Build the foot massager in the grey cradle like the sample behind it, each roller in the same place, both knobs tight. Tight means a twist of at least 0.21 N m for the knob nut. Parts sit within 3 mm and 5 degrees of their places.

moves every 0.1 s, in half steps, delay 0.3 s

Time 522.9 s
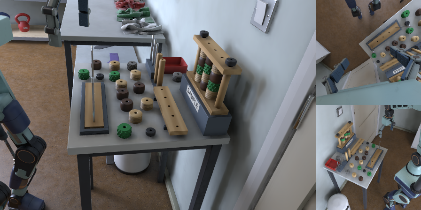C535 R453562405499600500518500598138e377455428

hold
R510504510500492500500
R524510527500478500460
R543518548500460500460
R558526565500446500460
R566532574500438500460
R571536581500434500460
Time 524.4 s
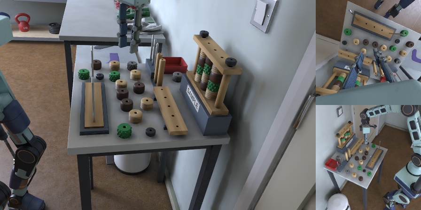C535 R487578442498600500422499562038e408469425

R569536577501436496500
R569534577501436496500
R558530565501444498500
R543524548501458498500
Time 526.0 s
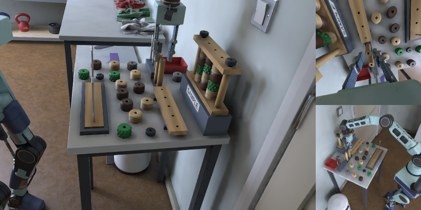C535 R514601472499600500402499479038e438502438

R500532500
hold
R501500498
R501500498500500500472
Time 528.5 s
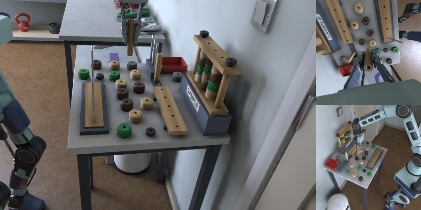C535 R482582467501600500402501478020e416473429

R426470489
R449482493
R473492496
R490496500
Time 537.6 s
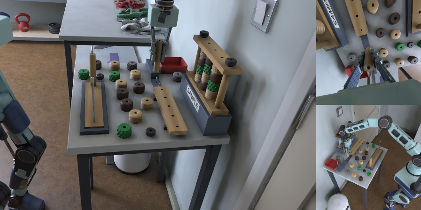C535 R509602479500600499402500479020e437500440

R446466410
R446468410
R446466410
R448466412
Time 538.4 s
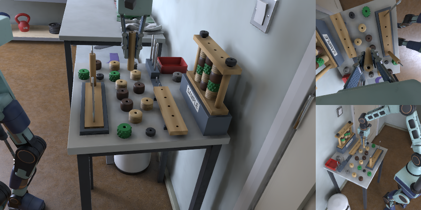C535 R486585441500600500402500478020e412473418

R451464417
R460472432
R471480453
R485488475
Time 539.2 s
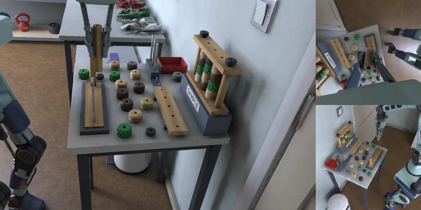C535 R468572411500600500402500478020e390462412

R494502495
R489504488
R487506484
R489508486
R492510491
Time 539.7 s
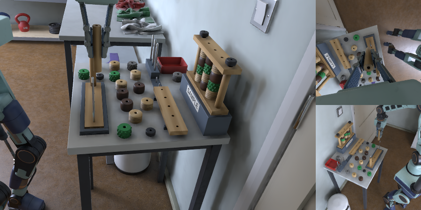C535 R467572410499600500402499478020e390462412

R495514496
R498518499
R500522500
R500522500
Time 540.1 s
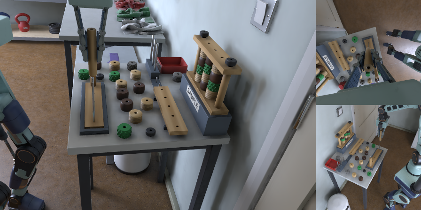C535 R465574408499600500402499479020e388461412

R500524500
R500522500
hold
R499514502502500501500
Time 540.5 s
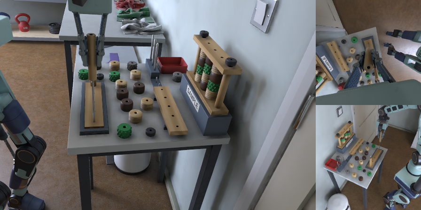C535 R465577408500600500402500478021e390462411

hold
R499514502
hold
R499518502
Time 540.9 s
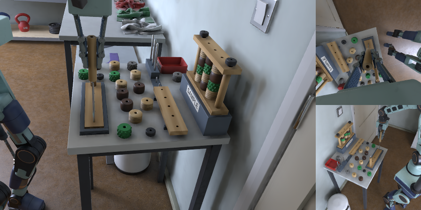C535 R465578407500600500402500479020e390462411

R499536502
R499558502e524518476
R499576502
R499588502
R499594502
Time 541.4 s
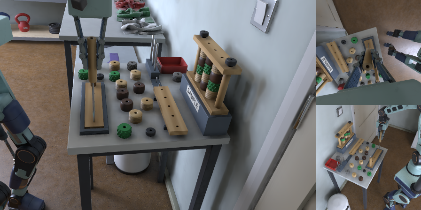C535 R465580407500600500402500479020e391463410

R499594502
R499592502
R499588502
R497580500
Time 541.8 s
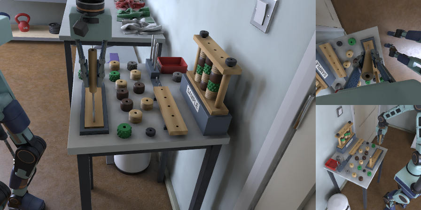C535 R465595407499600500402499479021e398468405

R497566500
R497554500
R497548500
R497536500
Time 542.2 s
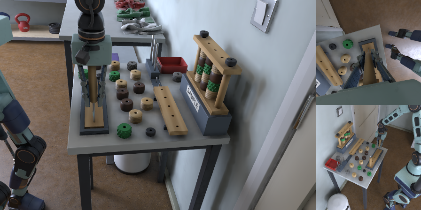C535 R465611408499600500402500479020e407475402

R497524500500500500500
hold
hold
R501502498
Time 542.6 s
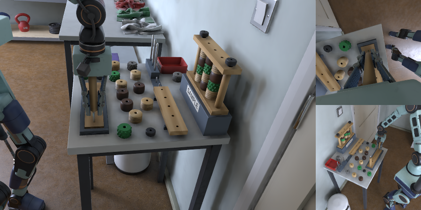C535 R465617408499600500402499479020e411479401

hold
hold
R500502500
R500500500
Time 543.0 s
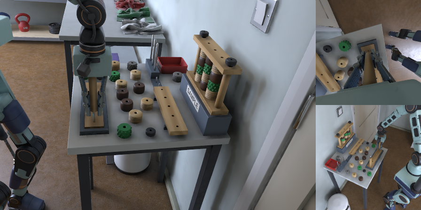C535 R465617408499600500402499479020e411479401

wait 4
R500504500500500500514
R497512500
R494516501
hold
R494500501
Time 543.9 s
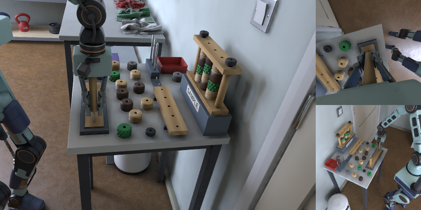C535 R465617408499600500402499478025e411479401

R494474501
R499438502
R500406503
R500396500
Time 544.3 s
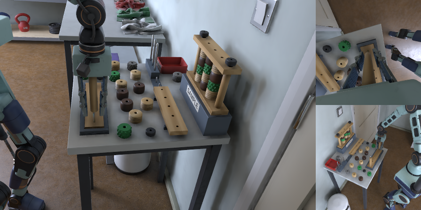C535 R464617407499600500402499479034e411478401

R500394500
R500408500
R502428501
R502456501
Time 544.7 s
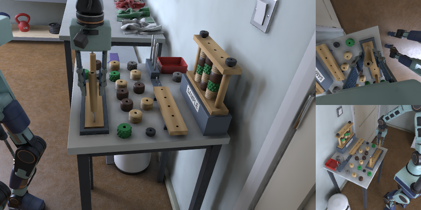C535 R464597408500600500402499479034e400470404

R502482501
hold
hold
R500500500500500500479
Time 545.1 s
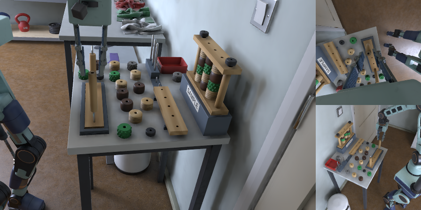C535 R464583408499600500402499478034e392464409

R500500500
hold
hold
hold
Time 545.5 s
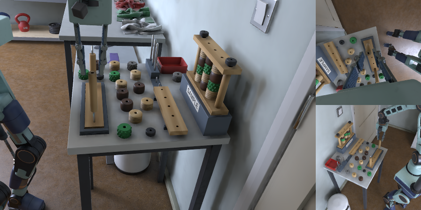C535 R464583408499600500402499478029e392464409

hold
R498512499
R500528497
R498546499
R498558499
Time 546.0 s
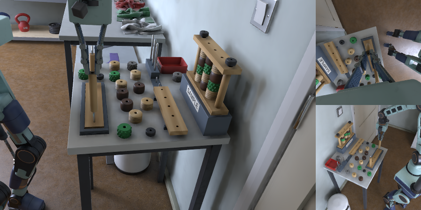C535 R464583408499600500402499478013e392464409

R498554499
R496546499
R497540497
R498536499
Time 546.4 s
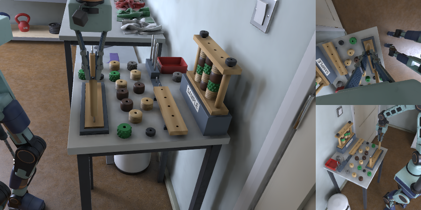C535 R465589408500600500402500478013e395465407

R498530499
hold
R497522497
hold
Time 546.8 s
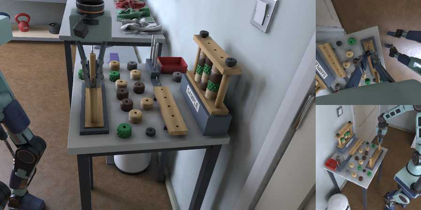C535 R465594408500600500402500478013e398468406

hold
R498486499
R497452500
R502438504
R502450510
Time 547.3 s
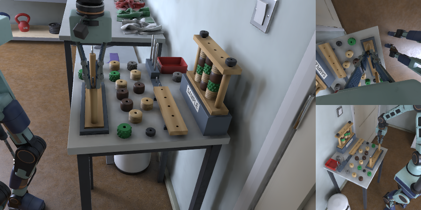C535 R465594408500600500402500478013e398468405

R518472532
R532484562500500500511
R540494584
R547498595
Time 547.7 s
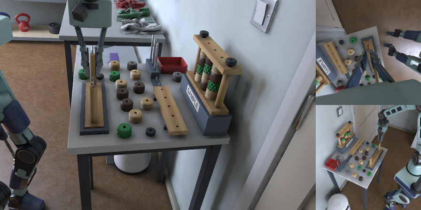C535 R465584409499600500402499479013e393464409

R550504597
R549506599
R547506597
R547508597
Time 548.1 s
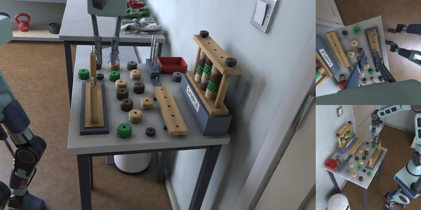C535 R473582425499600500402499479024e400466413

R550508597
R550508597
R547508597
R547508597
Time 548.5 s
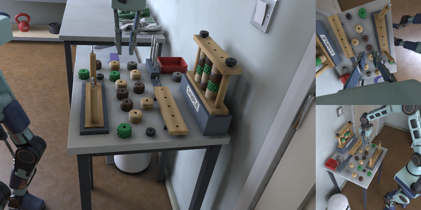C535 R484583446499600499402499479024e412472420

R549508599
R549508599
R549506599
R547506595
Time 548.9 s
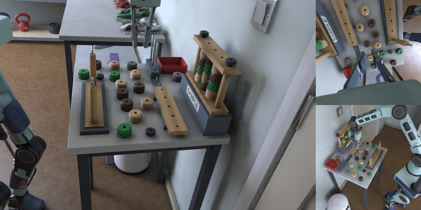C535 R495585468499600499402499479024e424481430

R538506577
R527504555
R514500527
R507500511
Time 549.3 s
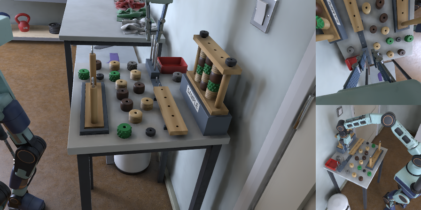C535 R505586488499600499402498479024e433494445

hold
hold
hold
R501522498
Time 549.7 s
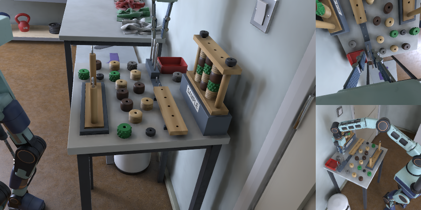C535 R509587496499600499402499479024e436500451

R501546498
R501556498
R500546500
R500526500
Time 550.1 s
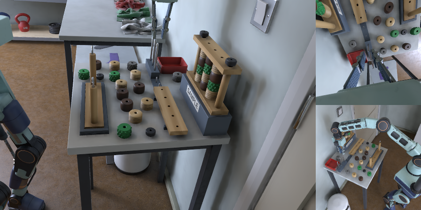C535 R509588496500600500402499479024e436501451

R500508500
hold
R500500500500500500476
hold
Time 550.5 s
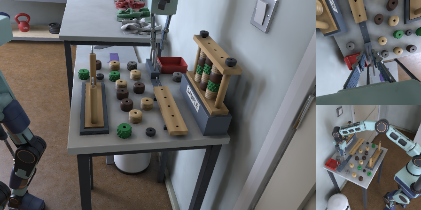C535 R509598496499600499402499479024e438504451

hold
hold
hold
hold
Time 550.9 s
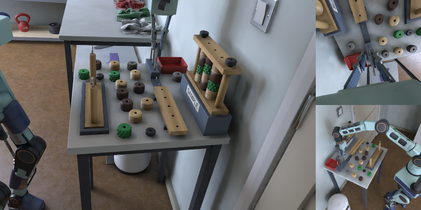C535 R509598496499600499402499479015e438504451

hold
hold
R500472500
R500448500
R497444497
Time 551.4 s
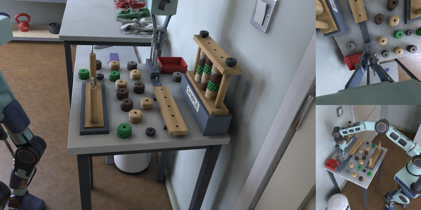C535 R509598496499600499402499479007e438504451

R493462489
R481478464e486464463
R463490437
R453494418
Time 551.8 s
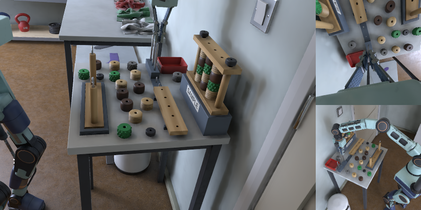C535 R509590496500600500402499479007e437501451

R446494410
R445496406
R446498405
R444500403
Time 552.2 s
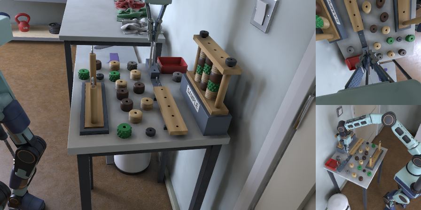C535 R502587484500600500402500479007e431490440

R445502406
R445504406
R446506408
R446508408
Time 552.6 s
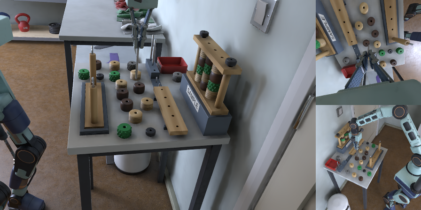C535 R490586464500600500402500479007e420478427

R445510406
R445510409
R450512413
R458510428
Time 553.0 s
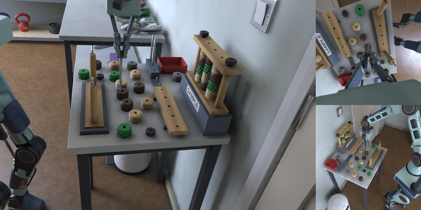C535 R478588443500600500402500478007e408470418

R469508449
R483504473
hold
R500500497
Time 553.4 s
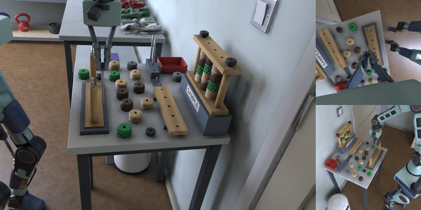C535 R467590425500600500402500478007e399466413

hold
hold
hold
R496502499
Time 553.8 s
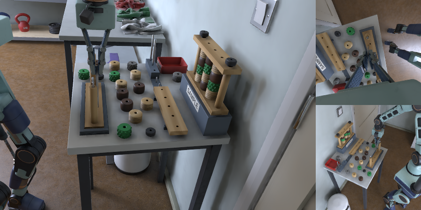C535 R465591421499600500402499478007e398465412

R491504498
R488504498
R488506498
R491510498
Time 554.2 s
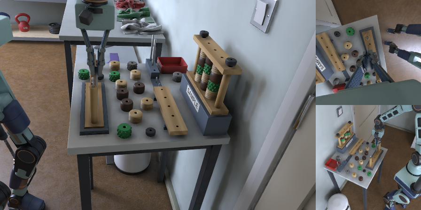C535 R464591421499600500402499478007e397465412

R496512499
R498514499
R500516500
R500516500
